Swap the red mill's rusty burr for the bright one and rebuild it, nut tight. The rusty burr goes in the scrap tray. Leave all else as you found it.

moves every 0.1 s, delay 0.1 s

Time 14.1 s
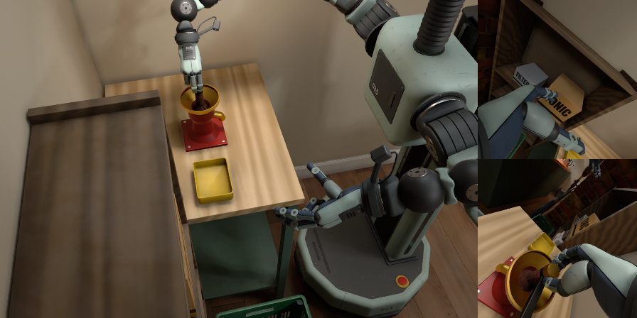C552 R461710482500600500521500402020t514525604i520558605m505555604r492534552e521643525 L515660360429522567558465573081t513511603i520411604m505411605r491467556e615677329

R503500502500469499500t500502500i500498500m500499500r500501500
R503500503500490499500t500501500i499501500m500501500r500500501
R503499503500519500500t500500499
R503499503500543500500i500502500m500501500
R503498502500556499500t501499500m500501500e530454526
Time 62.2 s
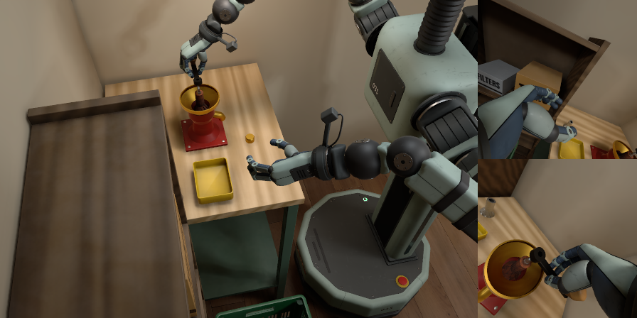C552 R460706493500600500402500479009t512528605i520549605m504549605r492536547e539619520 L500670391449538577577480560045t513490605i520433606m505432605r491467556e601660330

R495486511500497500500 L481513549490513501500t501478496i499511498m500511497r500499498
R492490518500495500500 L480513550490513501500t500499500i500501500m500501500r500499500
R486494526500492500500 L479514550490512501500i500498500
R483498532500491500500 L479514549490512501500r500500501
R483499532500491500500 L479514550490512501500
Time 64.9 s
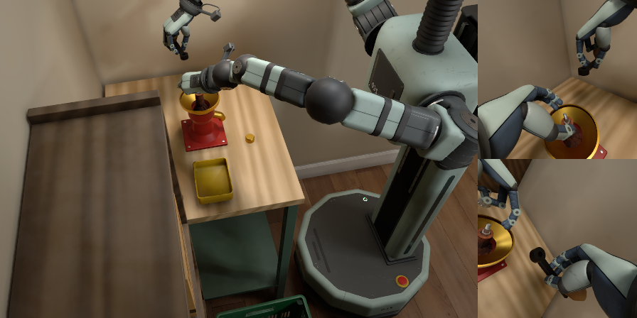C552 R447701512501600500408500460009t512528605i520549605m504549605r492536547e536626531 L462709482505582557600500492040t513487605i520435605m505434605r491466556e535651404

R502499498 L502498499
R502498497 L503498498
Rt502521491i497487495m501491496 L503498498
hold
hold
hold
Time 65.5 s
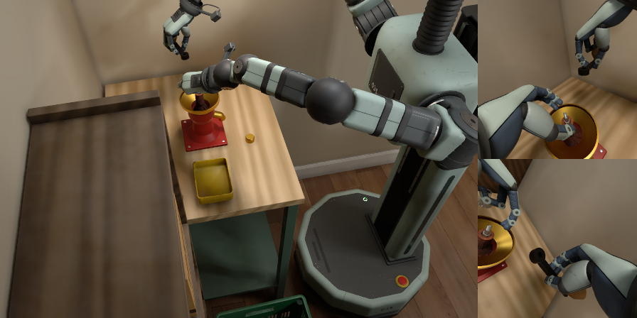C552 R447701511501600500408500460009t512528604i520549605m506550605r492536547e536626531 L462708482505582557600500492040t513487605i520435605m505434605r491466556e535650404

L502502500t500499500
L502506500t500494500i500502500m500502500r500500499
L503512500t500498500i500501500m500501500r500501500
L503516500t500496500i500502500m500502500
L502518500t500502500
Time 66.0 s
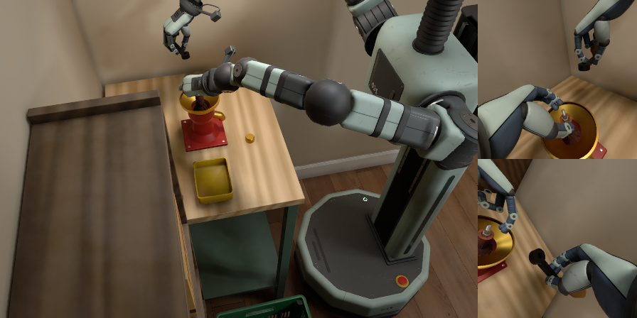C552 R447701512501600500408500460008t511528604i520548605m506550606r492536547e536626531 L462711482505582557600500492035t513483605i519436605m505435605r491466555e534651404

Rt505521491i498489495 L502516500
L502511500
L502506499t500501500r500499500
L501503499
hold
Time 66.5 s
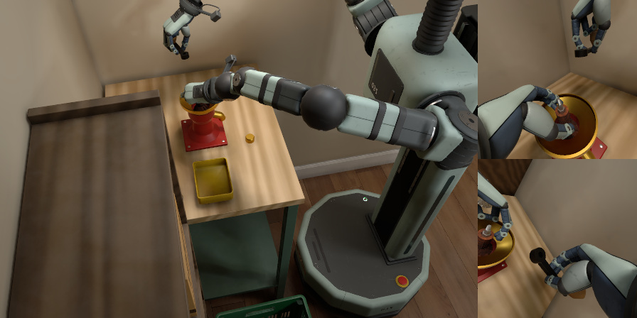C552 R447701512501600500408500460009t512528604i520549605m506550606r492536547e536626531 L462718483505582557600500492036t513485605i519437605m505436605r491466555e533655405

hold
Lt500498500i500502500m500502500
Lt500495500i500505500m500505500
Lt500495500
Lt500495500i500505500m500505500
Lt500495500i500505500m500505500
Lt500495500i500505500m500505500
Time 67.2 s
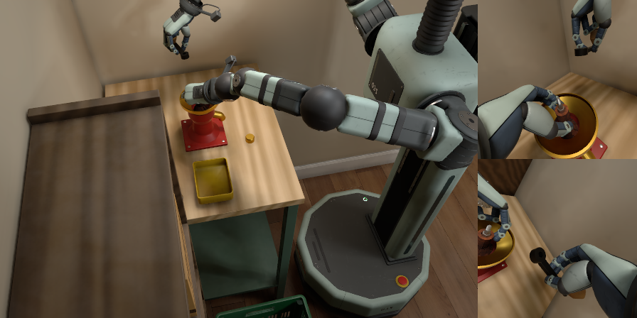C552 R447701512501600500408500460009t512528604i520549605m506550606r492536547e536626531 L462719483505582557600500492027t513481605i519441605m505441605r491466556e533656405

Rt504521492m498490495 Lt500495500i500505500m500505500
Lt500495500i501500500m500500499
Lt500497499i500502499m500502499
Lt500492497i499504498m500504498r500500498
Lt501488496i499508498m500508498
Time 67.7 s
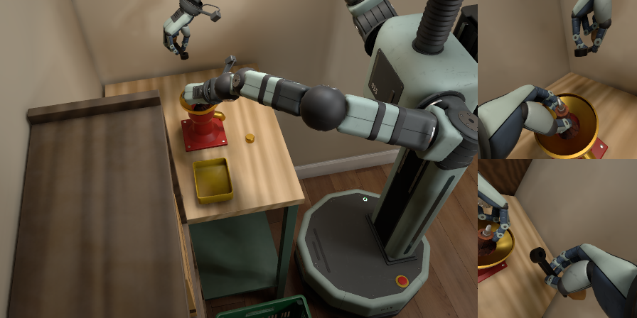C552 R447701512501600500408500460009t513528604i520549605m505550605r492536547e536626531 L462719483505582557600500492020t513476605i520444606m505444605r491466556e533656405

Lt501488496m500508497r500500497
hold
L502498498r500500498
Lr500500498
Lr500500498
hold
Lr500499498
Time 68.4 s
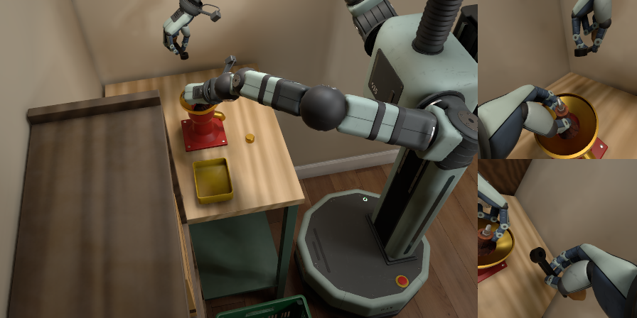C552 R447701512501600500408500460009t513528604i520549605m505549605r492536547e536626531 L462719483505582557600500492018t513475604i520445605m506445605r491466551e533656404

L502496499
L502492499
L502485499r500499498
L502477498
L502468498
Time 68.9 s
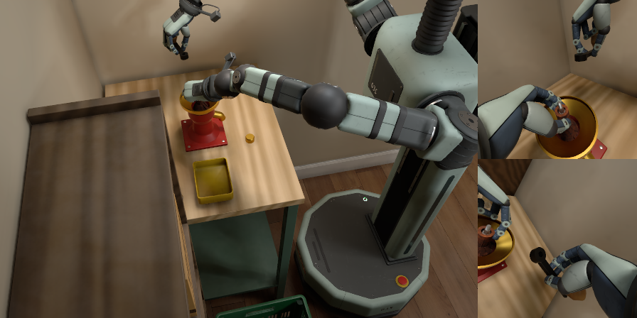C552 R447701512501600500408500460009t513528604i520549605m505549605r492536547e536626531 L462715483505582557600500492018t513475604i520446605m506445605r491464548e533654405

L502462498
L502458499
L502457498
L502458496500499500500
L503464492500498500500t503488497r500500499e506488497
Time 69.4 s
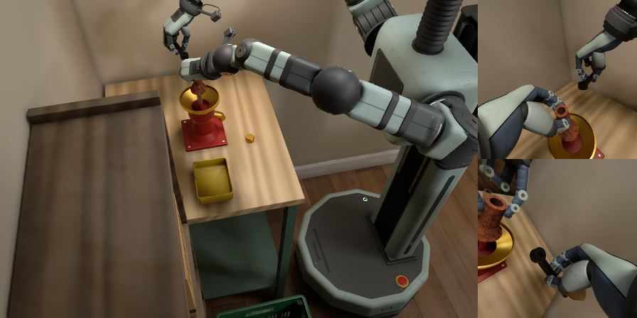C552 R447701512501600500408500460009t513528604i520549605m505549605r492536547e536625531 L462696482505582557600500492017t512475604i520446605m506445605r491464548e537644405

L505477483500496500500e505490488
L506491473500493500500
L508504463500490500500
L509513457500488501500
L509520455500488500500
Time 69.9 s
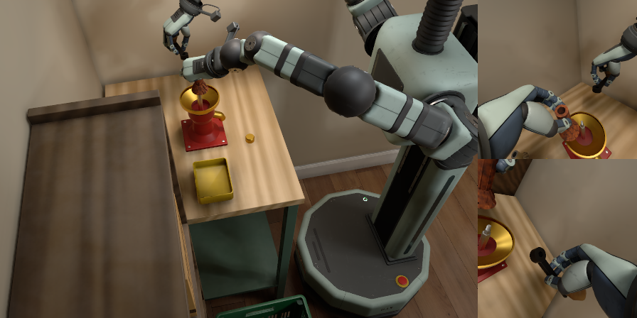C552 R447701512501600500408500460009t513528604i520549605m505549605r492536547e536626530 L464689473499582557600500502017t513476604i520446605m506445605r491464547e541638397

L509523457500488500500
L509528461500487500500
L508533466500487500500
L507538470500488500500
L507540472500488500500
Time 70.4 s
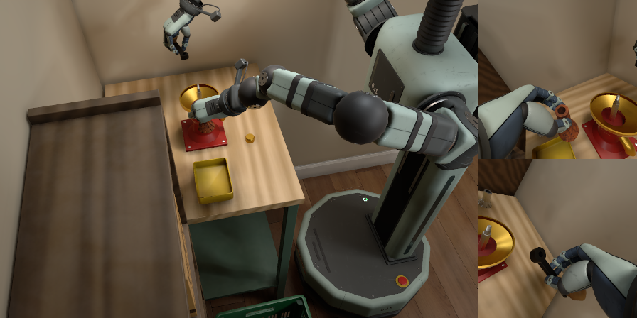C552 R447701512501600500408500460009t513528604i520549605m505549605r492536547e536626531 L468705450484582555596500527017t514476604i520446605m506445605r491464547e544639382

L507541472500487500500e491521491
L507541473500487500500
L506538475500488500500
R502499499 L505533478500490500500
L505523484500493500500
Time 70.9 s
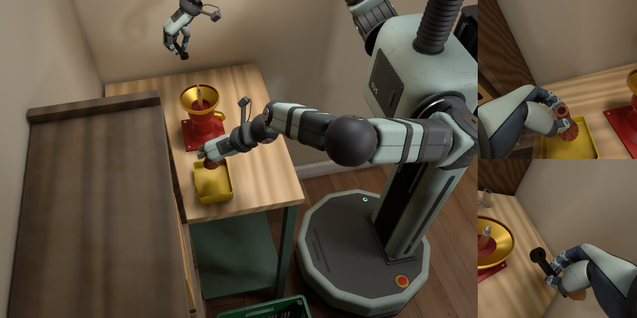C552 R447701511501600500408500460009t513528604i520549605m505549605r492536547e536626531 L471726436473582550588500548017t514476604i520446605m506445605r491464547e540648377

L504514490500495500500
L502505495
L502501498
hold
hold
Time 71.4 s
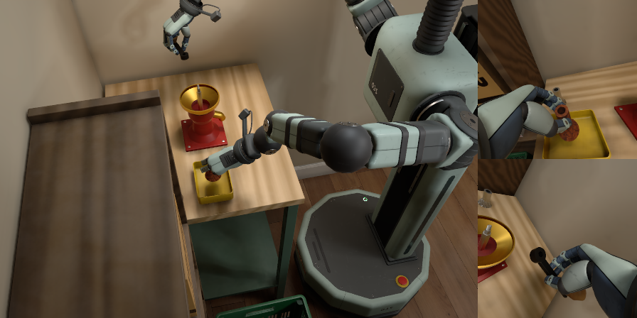C552 R447701512501600500408500460009t513528604i520549605m505549605r492536547e536626531 L472732433470582549585500553017t514476604i520446605m506445605r491464547e539652376

L501501500m499506498
Ri497488495m500489494 L500505500
L500511501499500500500
L500514502498500500500
Rm499491496 L500517502498500500500
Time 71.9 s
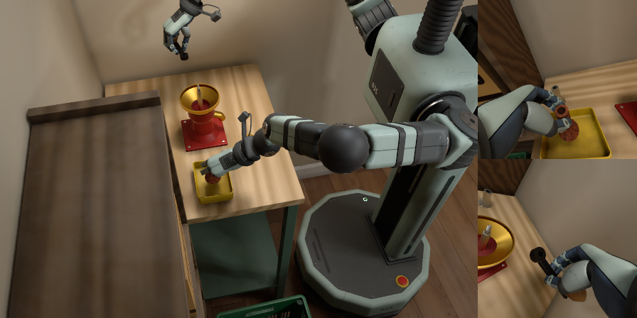C552 R447701511501600500408500460009t513528604i519549605m506549605r492536547e536626531 L471736433470583548585500553017t514476604i520446605m505445605r491464547e538654377

L500517501
L500515500499500500500
L501510500
L501505500
L502503500t500491498i499505499m500504499
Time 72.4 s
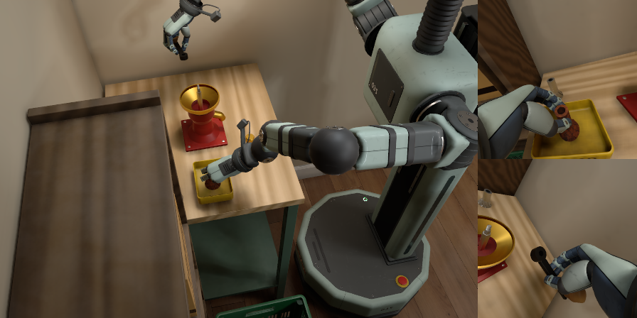C552 R447701511501600500408500460009t513528604i519549605m505549605r492536547e536626531 L471744434470584546585501553017t514476604i520446605m505446605r491464547e535659381

Lt500497499i500502499m500501499
L502501499t500501500i500499500m500499500
hold
L501501499t500501500i500499500m500499500
Lt500501500i500499500m500499500
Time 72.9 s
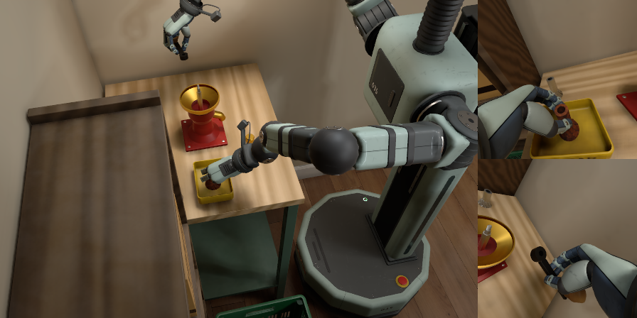C552 R447701512501600500408500460009t513528604i519549605m505549605r492536547e536626531 L471745434470584546585501553020t514477604i520444605m505444605r491464547e535660381

Lt500503500i500497500m500497500
Lt499507500i500493500m500493500r500501502
Lt499510500i500490500m500490500r500502505
Lr500502507
hold
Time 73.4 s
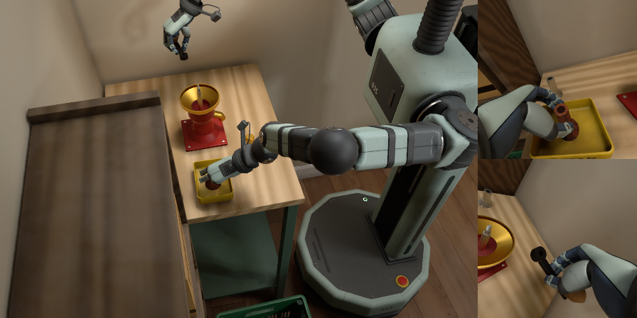C552 R447701512501600500408500460009t513528604i519549605m505549605r492536547e536626531 L471745434470584546585501553032t513483604i520438605m505438605r491465548e535660381

Rt502521492i499489496m500491495 Lr500500504
hold
hold
Lr500500501
hold
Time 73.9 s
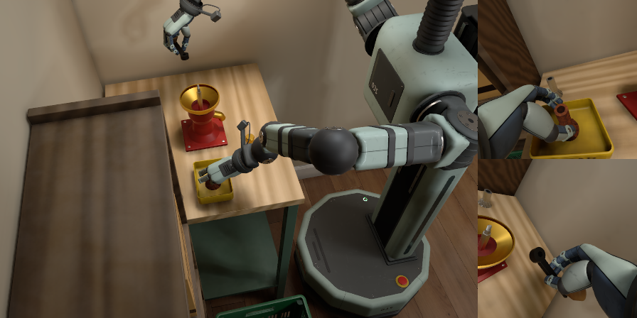C552 R447701512501600500408500460009t513528604i520549605m506549605r492536547e536626531 L471745434470584546585501553042t513488604i520434605m505433605r491466555e535660381

hold
L501496499
L501493499
L502488499
L502483499
L499479499500499500500
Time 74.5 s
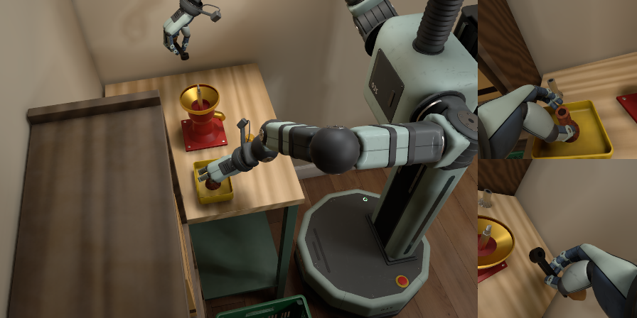C552 R447701512501600500408500460009t513528604i521549605m506549605r492536547e536626531 L471742434470584546585501553042t513488604i520434605m505433605r491466555e536658380

L496478498500497500500
L491483495500494500500
L484488491501491501500
L477495488501488501500
L472499485501485501500
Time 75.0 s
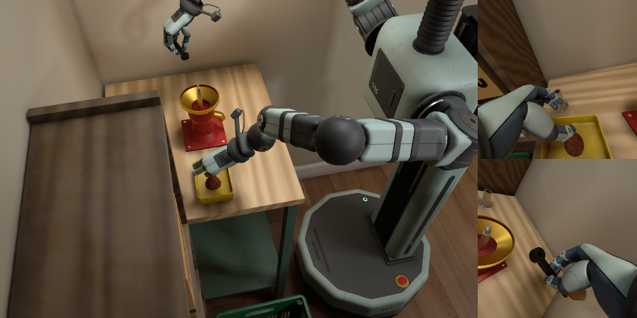C552 R448701512500600500408500460009t513528604i521549605m506549605r492536547e536626531 L467734433468584544582501558042t513488604i520434605m505433605r491466555e537653382

L470501485501484501500
L470502485501483501500
L473502486501484501500
L478501488501487501500
L484500491500491501500
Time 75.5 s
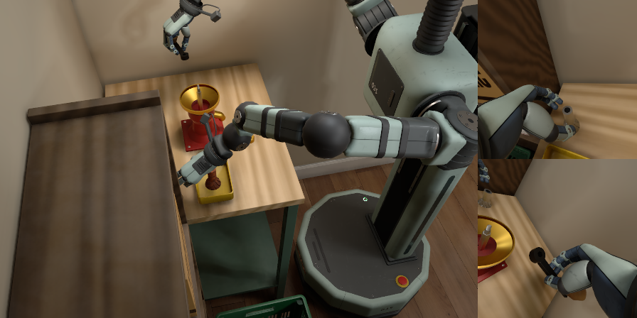C552 R447701512501600500408500460009t513528604i521549605m506549605r492536547e536626531 L450734424455582534561500580042t513488604i520434605m505433605r491466555e533660391

L492500494500495501500
L497499497
L499499498500499500500
hold
Rt504522492i497489496
